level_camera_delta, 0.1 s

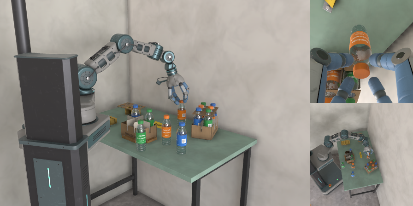R 149 535 1826, 32 95 -3, 81 -26 53, 43, tips 0 -31 157, 31 0 157, 0 31 158, -31 0 157. Base. Camera 696, 0 29 96, 100 1 0

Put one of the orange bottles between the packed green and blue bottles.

R500504500500500500501t500500500i500500500m500499500r500500500 B500500500
